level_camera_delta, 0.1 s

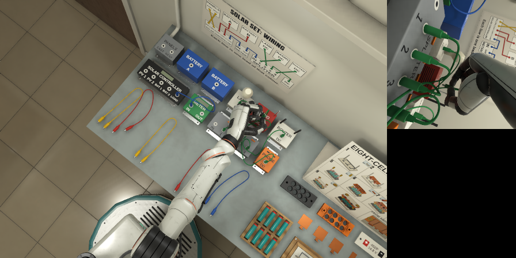R 287 1295 267, 92 34 20, -22 0 98, 0, tips 24 53 155, 26 77 157, 9 64 89, -14 61 79, -31 59 72. Base. Camera 1404, 1 99 16, 100 -1 0

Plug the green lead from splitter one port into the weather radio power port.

R500506500502500501501t500506498i501495498m500500500r500500500l501500501 B500500500
